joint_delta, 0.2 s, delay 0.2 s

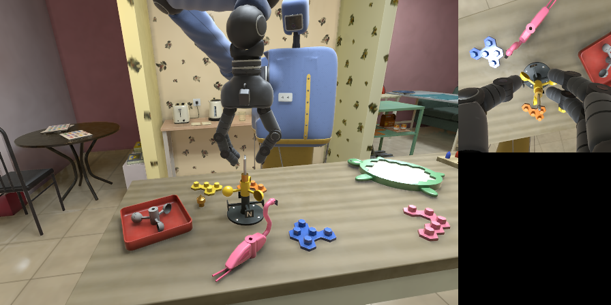R joints 128 26 -125 90 -74 33 -119, 839 -192 208, 0 0 -100, -4 -100 0, 37, tips 0 -31 177, 15 29 178, -15 29 178. Torso joints 786. Camera 1355 -154 403, -93 -14 -34, -14 99 -4

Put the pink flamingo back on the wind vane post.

R459474510427488490628501t500500500i500500500m500500500
